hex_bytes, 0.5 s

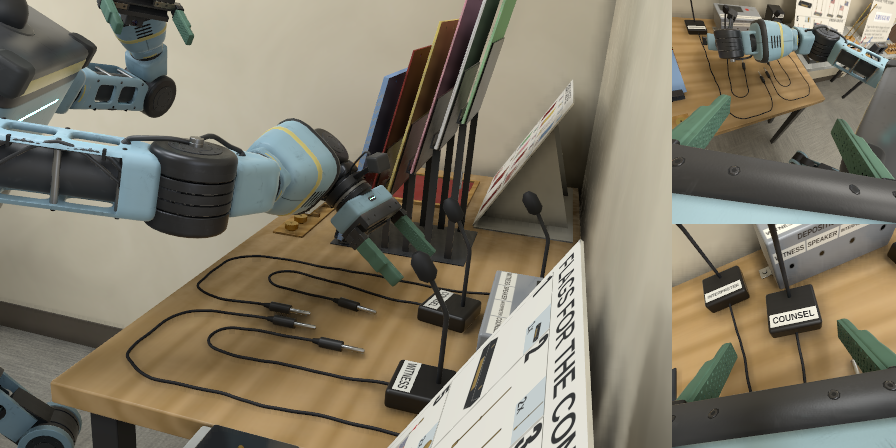R 130 370 918, 69 61 -39, -50 1 -87, 110. L -293 80 1144, 46 50 -73, -79 -14 -59, 110. Camera 434, 2 33 94, 100 -6 0

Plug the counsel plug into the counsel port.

7F587A9567E6807813209800800800800800800000
